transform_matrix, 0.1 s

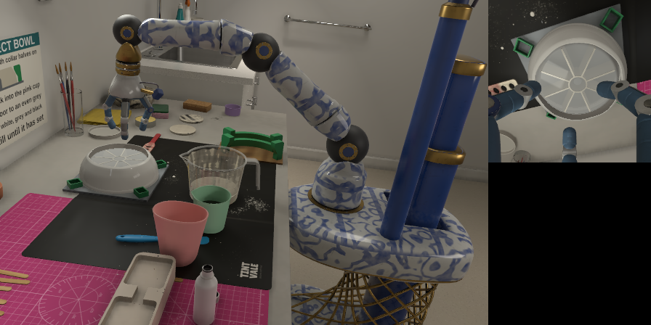R 652 47 148, 4 -1 -100, 72 69 2, 72, tips 0 -45 147, 38 22 147, -38 22 147. Base. Camera 294 1059 549, 3 -91 -41, -99 -8 10
matrix: -0.689 0.724 0.044 0.652 0.724 0.690 -0.011 0.047 -0.038 0.025 -0.999 0.148; gripper: 0.072; thumb: 0.000 -0.045 0.147; index: 0.038 0.022 0.147; middle: -0.038 0.022 0.147
base: 0.000 0.000 0.000

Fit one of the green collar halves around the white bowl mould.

matrix: -0.681 0.719 0.139 0.613 0.722 0.691 -0.037 0.019 -0.123 0.075 -0.990 0.157; gripper: 0.051; thumb: 0.000 -0.033 0.147; index: 0.028 0.016 0.147; middle: -0.028 0.016 0.147
